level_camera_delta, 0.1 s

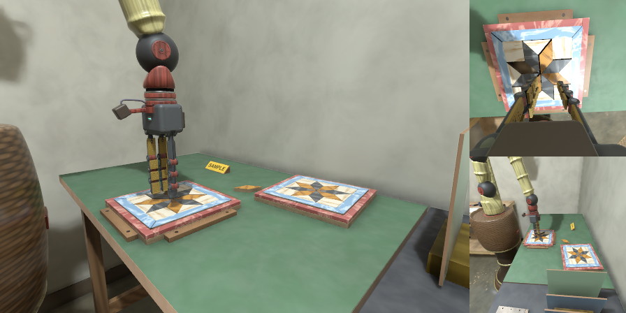R -154 175 523, 0 100 0, 67 0 -74, 44. Camera 1059, 0 20 98, 100 0 0

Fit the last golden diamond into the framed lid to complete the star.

R531487525500505500500
